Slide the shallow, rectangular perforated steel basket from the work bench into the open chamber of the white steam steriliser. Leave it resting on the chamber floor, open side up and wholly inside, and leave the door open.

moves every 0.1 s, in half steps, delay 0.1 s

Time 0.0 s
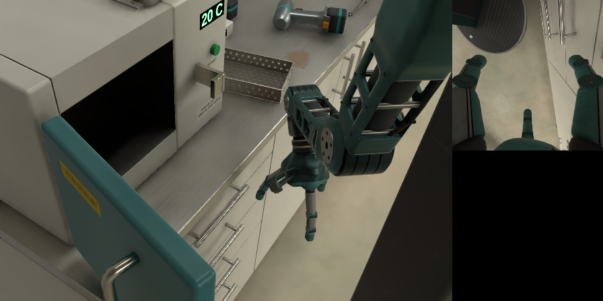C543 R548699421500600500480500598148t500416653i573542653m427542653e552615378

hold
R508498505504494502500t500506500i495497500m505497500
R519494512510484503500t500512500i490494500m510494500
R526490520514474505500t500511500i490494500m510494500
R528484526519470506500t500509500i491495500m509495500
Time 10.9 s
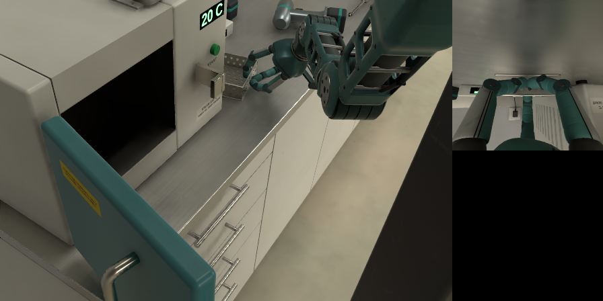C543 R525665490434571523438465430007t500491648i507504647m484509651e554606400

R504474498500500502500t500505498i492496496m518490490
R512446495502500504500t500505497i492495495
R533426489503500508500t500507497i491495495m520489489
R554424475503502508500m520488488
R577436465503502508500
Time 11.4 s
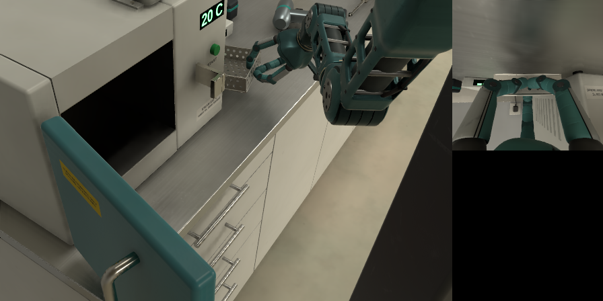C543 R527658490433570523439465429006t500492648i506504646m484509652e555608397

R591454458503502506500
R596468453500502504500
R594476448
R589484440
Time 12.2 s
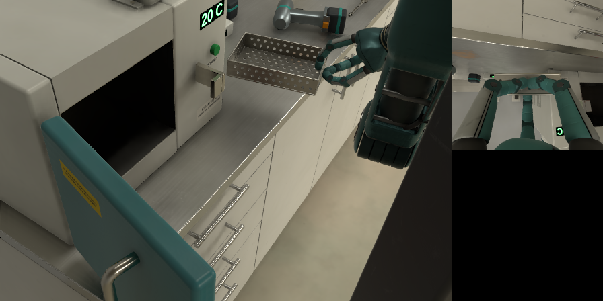C543 R563643466431568525439463430005t500493648i506503647m484509652e565613381

R489504395500480502500
R469506394500476502500
R457504399500474502500
R451502402500474502500
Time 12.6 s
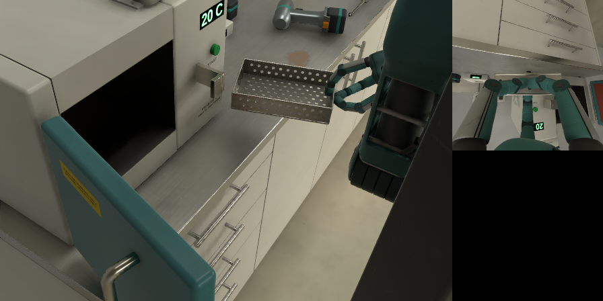C543 R564644446429568518446464424005t500493648i506503647m484509653e560616367

R445500404500474502500
R436500411498472502500
R429498422498470502500
R424498440498470504500
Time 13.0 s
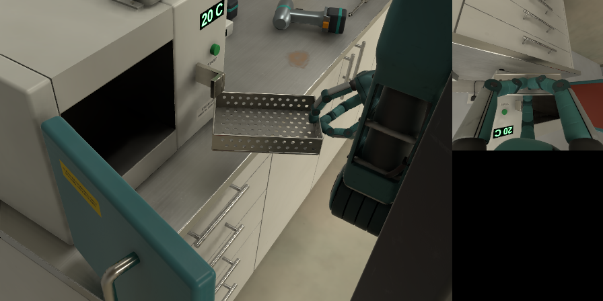C543 R551644423427569502464464414005t500493648i506503647m484509652e552617354

R430498460500474504500
R456498480
hold
R500498502498500502500
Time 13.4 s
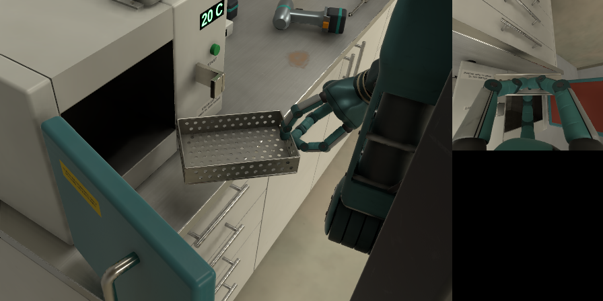C543 R538644413428568489479464409005t500493648i506504647m484509653e549616345

R502500502498500504500
hold
hold
R472498500500498502500
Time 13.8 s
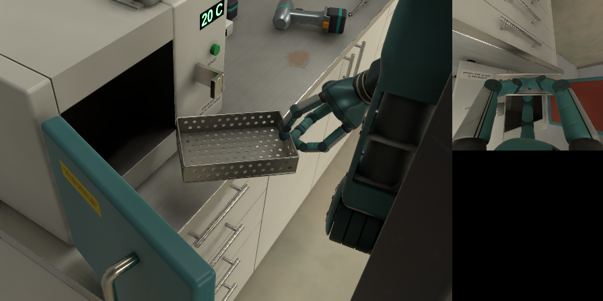C543 R537644413427568489480463409005t500493648i506504647m484509652e549616345

R442496499500496502500
R423496497500496502500
R417498495500496502500
R415498493
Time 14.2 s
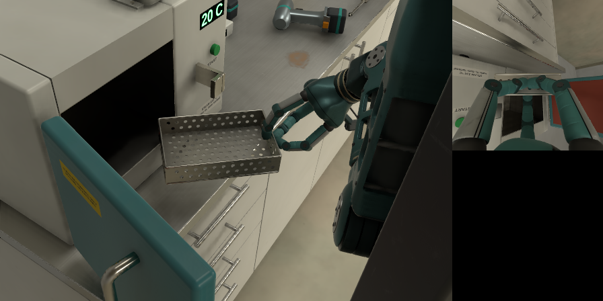C543 R527644413428568487482463409005t500493648i506504647m484509652e551615342

R415496491500498502500
R415496488
R416494483500504504500
R424492481500510504500
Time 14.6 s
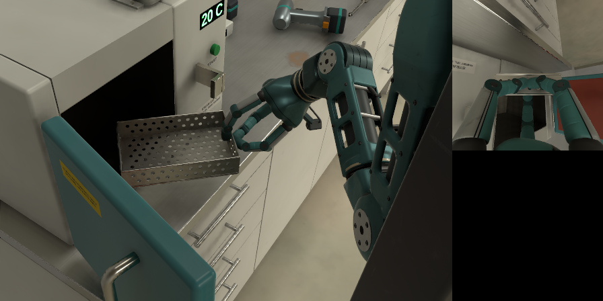C543 R508644411428568486484464408005t500493648i506504647m484509652e558615340

R432490480500516504500
R444488483498520502500
R455488486498522502500
R461488489500526502500
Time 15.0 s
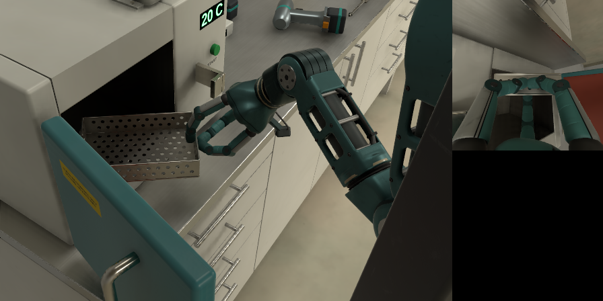C543 R494642407427568493474463410005t500493648i506504647m484509652e565615342

R463490491500528504500
R463494491498528504500
R463498489498530502500
R461500487500532502500
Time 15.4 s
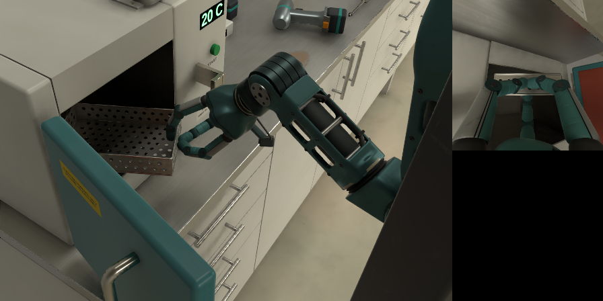C543 R487641406427568506460464416005t500493648i506504647m484509652e569615347

R461502485500534504500
R460506481498534504500
R462510479498536502500
R456514482500536500500
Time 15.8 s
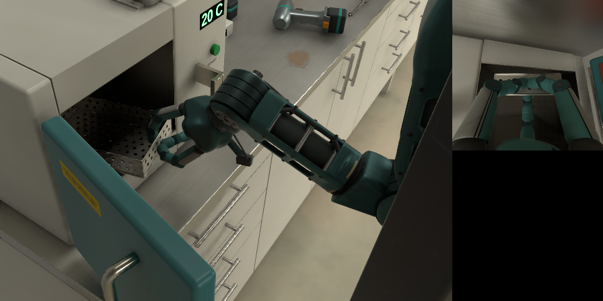C543 R477642403430567525439463430005t500493648i506504647m484509652e566616354

R447520489500532500500
R442522505500520502500
R446520521500510502500
R456512526
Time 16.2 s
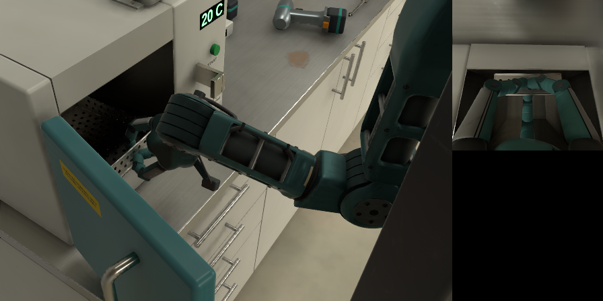C543 R468645401438568539425463444005t500493648i506504647m484509653e552617359

R464504523
R474500518
R477500514
R487500509
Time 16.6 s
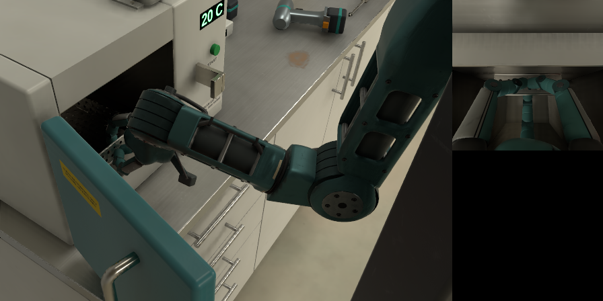C543 R459647406439568540424463446005t500493648i506503646m484509653e544616361

hold
hold
hold
R500502500500502500500t500505497
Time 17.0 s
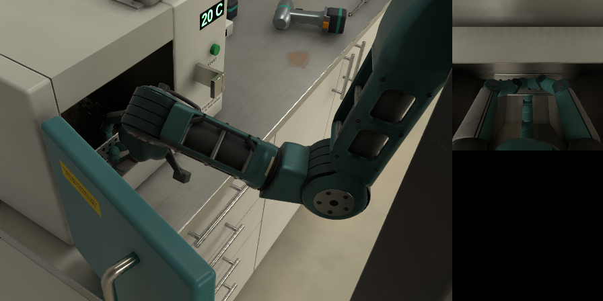C543 R457647408438568540424463446005t500493648i506503646m484509653e542616361

R500500500t500501499i496498498m515491491
R500486500t500490503i508504504m503499497
R502472498t500477505i520511506m490506500
R507464493502500502500t500471504i527516506m483510500
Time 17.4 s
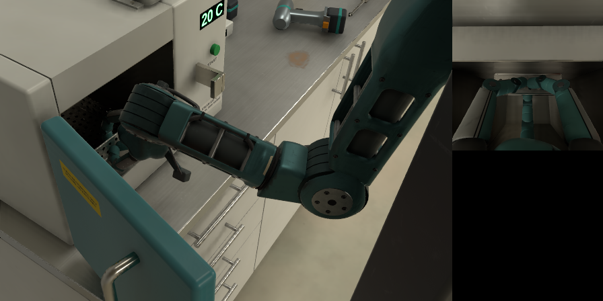C543 R457646408439568540424463447010t500488649i508504647m483510653e541616361

R521468486t500473502i533519503m476514499
R540476476t500481500i521512501m482510500
R557484467t500490500i510506500m490506500
R575494461i501501500m497502500
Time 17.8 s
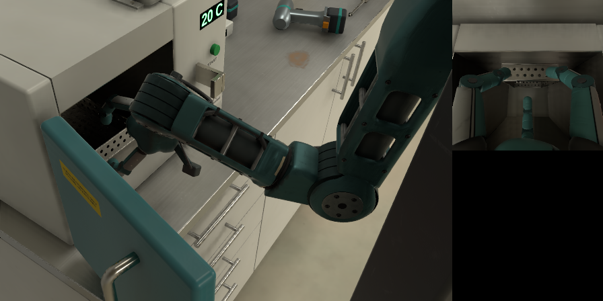C543 R463639404439568541424463447073t500456652i540523652m462522652e544616360

R587498460
R593500460
R587500464
R572500472
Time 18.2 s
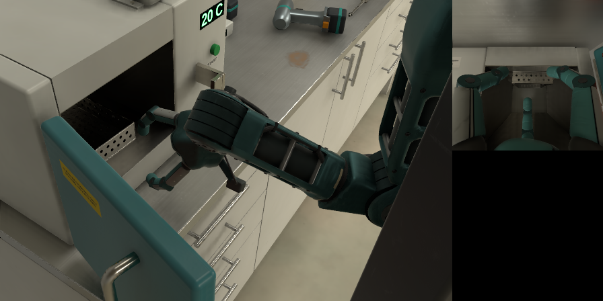C543 R479639396439568541424463447076t500454653i540523652m460523652e562617358

R550500479
R527500488
hold
hold
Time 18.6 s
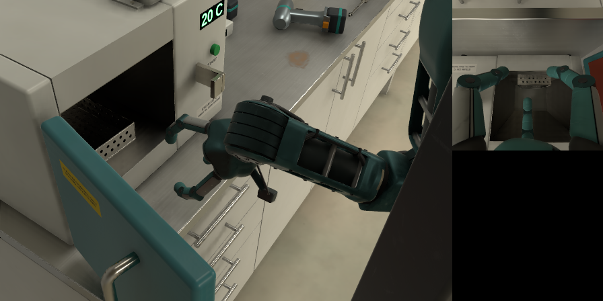C543 R491639391439568541424463447076t500454653i540523652m460523652e575615359

R498502500
hold
hold
hold
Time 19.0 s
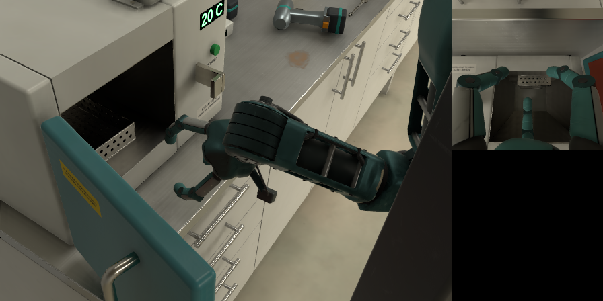C543 R490639391439568541424463447076t500454653i540523652m460523652e575615359

hold
hold
hold
hold
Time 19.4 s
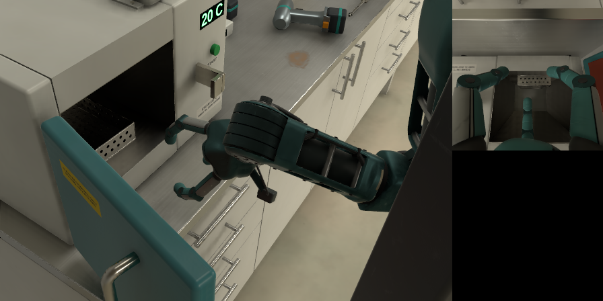C543 R490639391439568541424463447076t500454653i540523652m460523652e575615359

hold
hold
hold
hold
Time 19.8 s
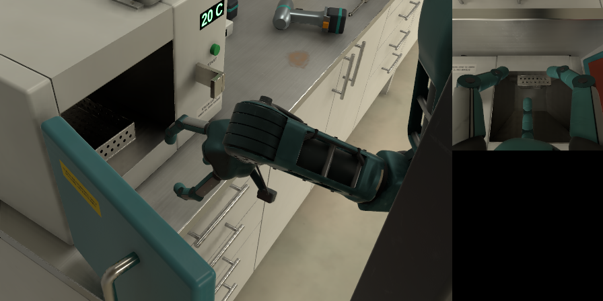C543 R490639391439568541424463447076t500454653i540523652m460523652e575615359

done
